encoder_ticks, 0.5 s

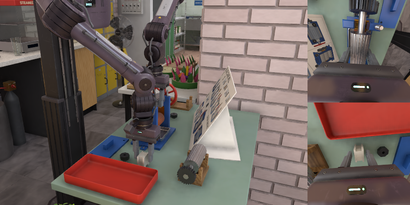R joints 67 29 -115 68 -49 -6 36, 481 -208 40, 0 0 -100, -100 -9 0, 43. L joints 86 9 -121 91 -58 -5 -92, 411 8 159, 1 -1 -100, -100 -9 0, 49. Torso joints 925. Base. Camera 908 -932 552, -44 83 -35, 88 47 0
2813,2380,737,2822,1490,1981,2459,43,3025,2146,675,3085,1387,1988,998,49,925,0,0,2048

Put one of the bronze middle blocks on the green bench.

2855,2423,764,2913,1435,1955,2513,43,3129,2259,737,3238,1299,2030,1118,39,924,0,0,2048
